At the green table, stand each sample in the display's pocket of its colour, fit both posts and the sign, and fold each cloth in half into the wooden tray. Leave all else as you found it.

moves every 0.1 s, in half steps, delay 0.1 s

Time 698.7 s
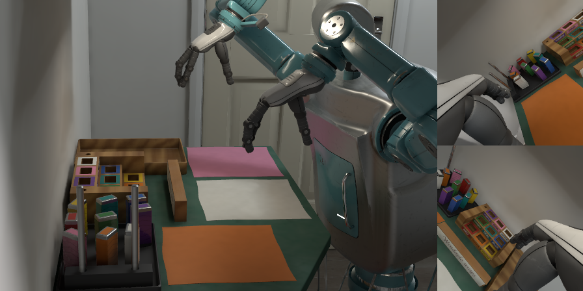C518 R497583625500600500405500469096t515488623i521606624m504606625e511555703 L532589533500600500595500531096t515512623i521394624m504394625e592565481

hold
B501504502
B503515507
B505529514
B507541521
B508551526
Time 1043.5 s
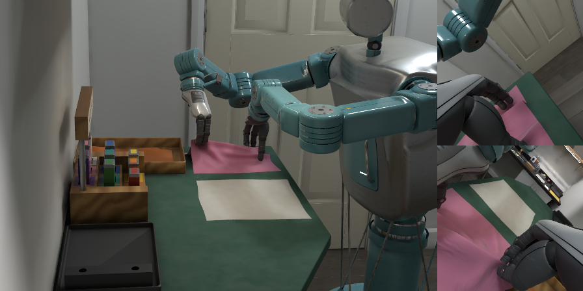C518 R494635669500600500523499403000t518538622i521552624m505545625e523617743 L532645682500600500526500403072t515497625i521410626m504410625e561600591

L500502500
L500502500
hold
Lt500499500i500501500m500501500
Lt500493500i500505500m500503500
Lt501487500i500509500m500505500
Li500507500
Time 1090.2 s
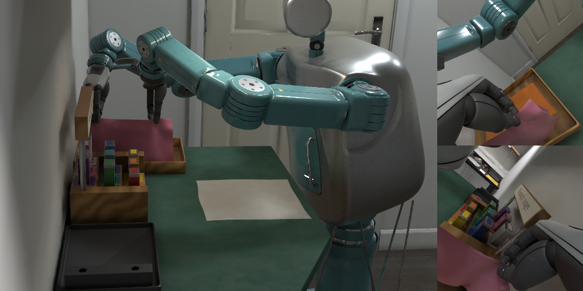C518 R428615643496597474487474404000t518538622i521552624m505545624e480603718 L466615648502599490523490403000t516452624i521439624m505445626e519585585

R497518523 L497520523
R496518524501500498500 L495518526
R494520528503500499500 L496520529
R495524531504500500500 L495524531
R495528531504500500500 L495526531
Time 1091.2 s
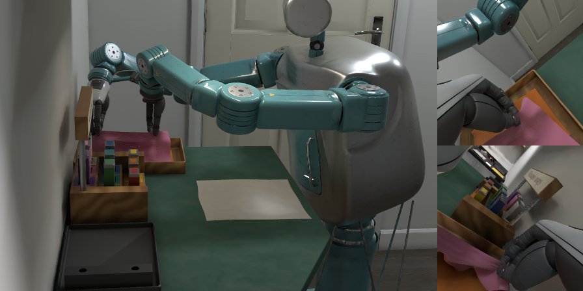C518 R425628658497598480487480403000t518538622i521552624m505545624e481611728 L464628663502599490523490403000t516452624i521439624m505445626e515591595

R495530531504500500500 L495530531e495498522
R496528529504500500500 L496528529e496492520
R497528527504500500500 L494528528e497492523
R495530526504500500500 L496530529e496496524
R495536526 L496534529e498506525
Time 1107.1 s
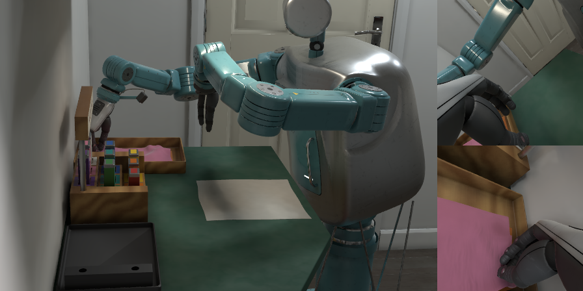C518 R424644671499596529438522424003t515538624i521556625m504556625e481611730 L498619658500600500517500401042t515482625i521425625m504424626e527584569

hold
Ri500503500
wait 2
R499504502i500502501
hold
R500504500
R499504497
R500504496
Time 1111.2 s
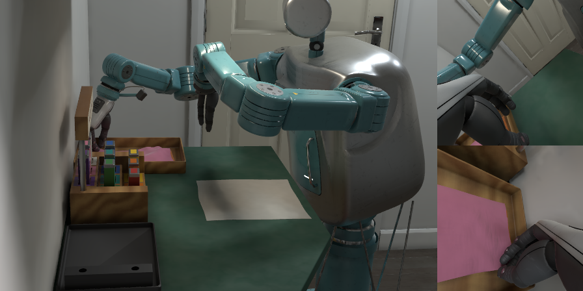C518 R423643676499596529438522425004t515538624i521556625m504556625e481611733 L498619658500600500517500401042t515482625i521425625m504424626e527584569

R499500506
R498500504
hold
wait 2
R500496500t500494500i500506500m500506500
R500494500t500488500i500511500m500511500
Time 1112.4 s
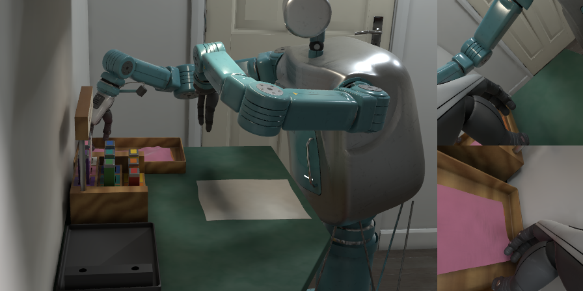C518 R423640677499596529438522425044t515518624i521577625m504575625e481610734 L498619658500600500517500401042t515482625i521425625m504424626e527584569

R519472486493482497500
R524472484493476497500
R527470483493476497500
R528472481492476494500
R528474480492476494500
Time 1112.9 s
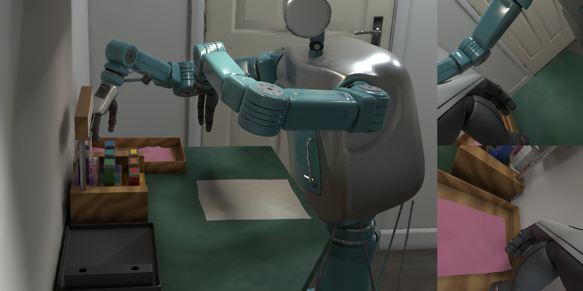C518 R428633673496597523452519415052t515514624i521580625m504581625e481608734 L498619658500600500517500401042t515482625i521425625m504424626e527584569

R529478478491476496500
R532480477493476497500
R533482475493478495500
R533484475493480495500
R534486476493480495500
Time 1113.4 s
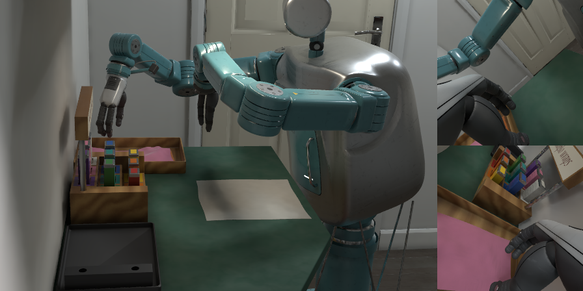C518 R436627667496599515472514405052t515514624i521580625m504581625e480608733 L498619658500600500517500401042t515482625i521425625m504424626e527584569

R534488476493478497500
R534488476493478497500
R534488476493480495500
R533488475493480495500e499496491
R533488475493480497500
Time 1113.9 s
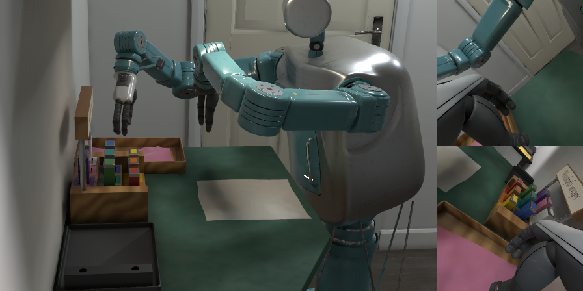C518 R445623660497600508491508401052t515514624i521580625m504581625e480609731 L498619658500600500517500401042t515482625i521425625m504424626e527584569

R533486475493480497500
R534488476493480495500
R534488476493478497500
R532488477493480497500
R520492485496488498500
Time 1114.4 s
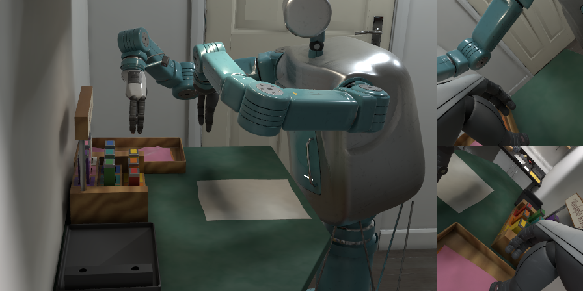C518 R454620653499600501511502401052t515514624i521580625m504581625e480608727 L498619658500600500517500401042t515482625i521425625m504424626e527584569

hold
hold
hold
B498503500
B494510499
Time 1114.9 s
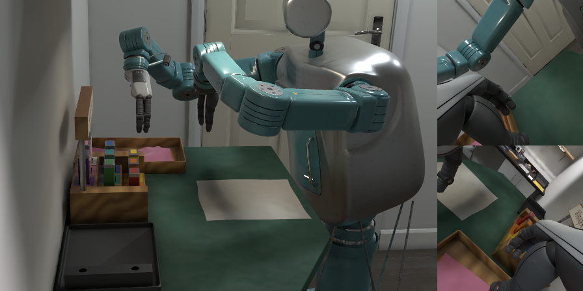C518 R457619651499600500516500401052t515514624i521580625m504581625e480608726 L498619658500600500517500401042t515482625i521425625m504424626e527584569

B488521498
B483532497
B478541496
B475547495
B472552494
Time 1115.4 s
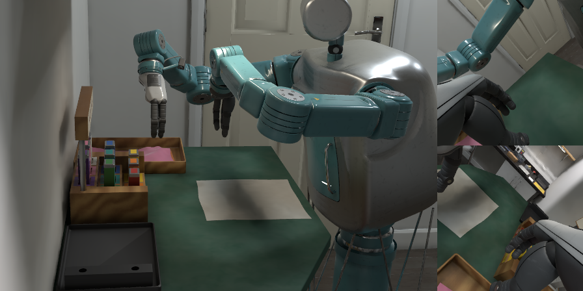C518 R469619640500600500515500401052t515514624i521580625m504581625e492608716 L510619646500600500515500401042t515482625i521425625m504424626e537584559

B470555494
B470556494
B471554494
B474550494
B477543495
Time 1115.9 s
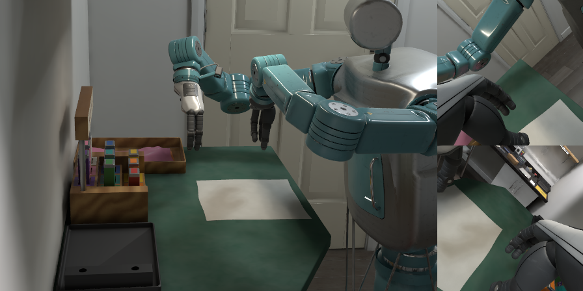C518 R492619619499600500513500401052t515514624i521580625m504581625e516608695 L534619624500600500513500401042t515482625i521425625m504424626e558584537

B481535497
B486526498
B492515498
hold
hold
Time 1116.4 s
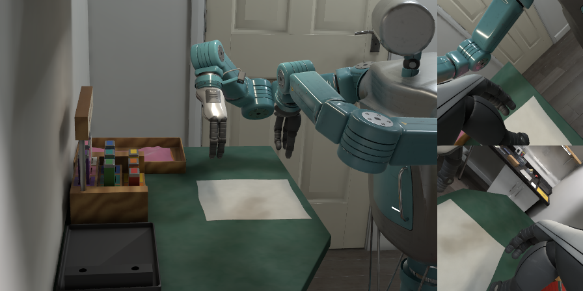C518 R504619608499600500512500401052t515514624i521580625m504581625e530608682 L545619613500600500512500401042t515482625i521425625m504424626e570584523

hold
hold
hold
hold
R500502500 L500504500t500504500i500496501m500497500
R501506498 L501508498t500505500i500495501m500495500
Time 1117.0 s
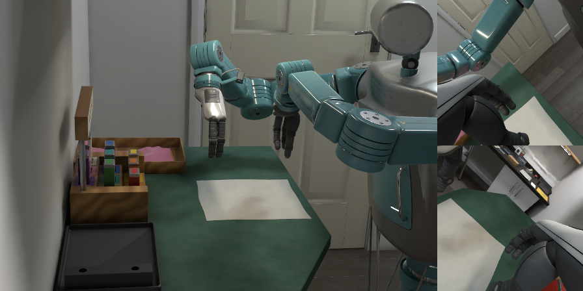C518 R503619608499600500511500401052t515514624i521580625m504581625e530608682 L545619613500600500512500401042t515482625i521425625m504424626e570584523

R501512498 L501514498i500496500
R502516496 L502520496
R500520496 L502526496
R501524494 L502530494
R501528494 L501534494
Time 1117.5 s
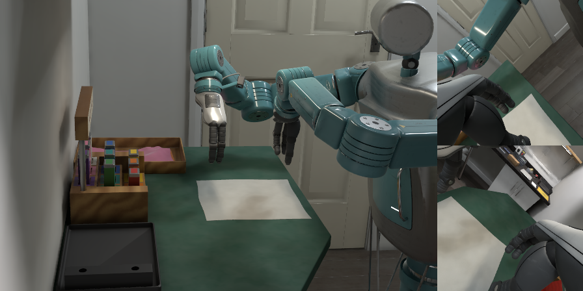C518 R503622608499600500512500401052t515514624i521580625m504581625e531610682 L545623613500600500512500401052t515486625i521420625m504419626e570586522

R502528494 L501538494
R503530493 L502538494
R503532493 L502540494
R501530492500498500500 L501540494
R501530494 L501538494e506514492
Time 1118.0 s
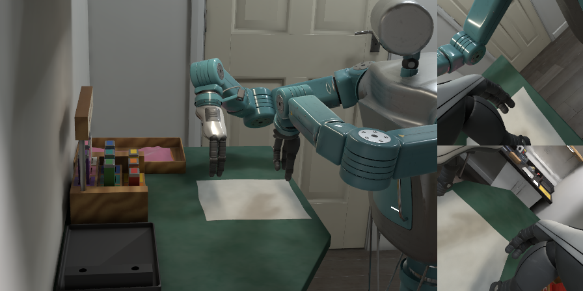C518 R504630606499600500511500401052t515514624i521580625m504581625e532615682 L546633611500600500512500401052t515486625i521420625m504419626e571592520

R502528494 L502534494
R502526494 L502532494
R502522496 L502528494
R500518496 L502524496
R501512498 L501516498
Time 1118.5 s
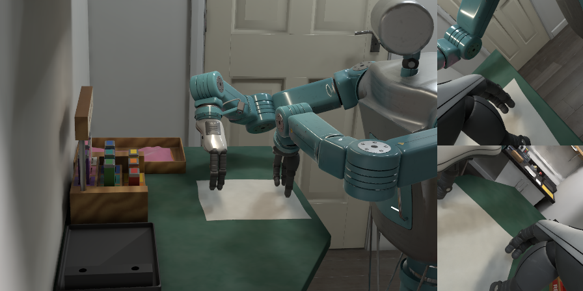C518 R504637604500600500512500401052t515514624i521580625m504581625e533619682 L546642610500600500512500401052t515486625i521420625m504419626e573596519

R501508498 L501510498
hold
R500502500
hold
hold
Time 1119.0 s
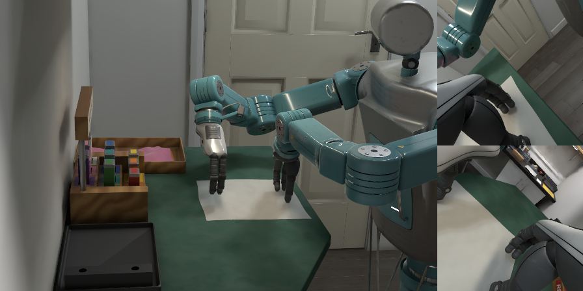C518 R504639604500600500512500401052t515514624i521580625m504581625e534620682 L546645609500600500512500401052t515486625i521420625m504419626e573598518

hold
L500502500
L500504500
L500506500
hold
L500504500
L500504500
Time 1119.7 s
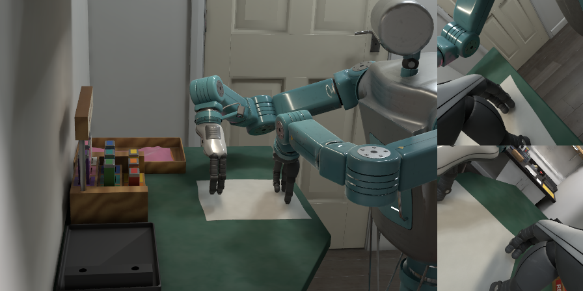C518 R504639604500600500512500401052t515514624i521580625m504581625e534620682 L546646609500600500512500401052t515486625i521420625m504419626e573598518

L500506500
L500508500
hold
L501506498
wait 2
Lt500494500i500505500m500505500
hold
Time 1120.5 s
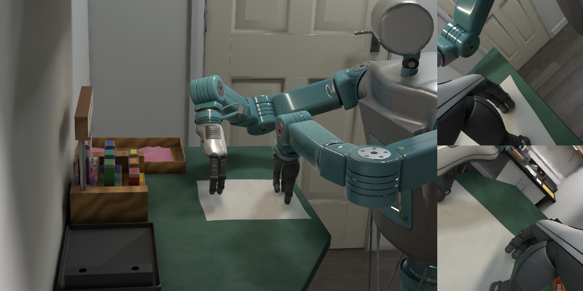C518 R504639604500600500512500401052t515514624i521580625m504581625e534620682 L546646609500600500512500401051t515486625i521420625m504420625e573599518

hold
Lt500495500i500505500m500505500
Lt500495500i500505500m500505500
Lt500495500i500505500m500505500
Lt500494500i500506500m500505500
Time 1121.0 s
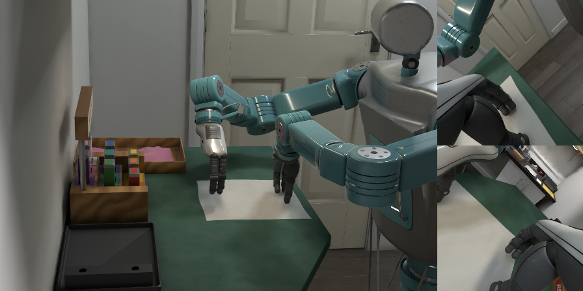C518 R504639604500600500512500401052t515514624i521580625m504581625e534620682 L546646609500600500512500401043t515482625i521424626m504425625e573599518

Lm500505500
Lt500494500i500501500m500505500
L501506498t500494500m500505500
Lt500493500m500505500
Lt500492499m500505500
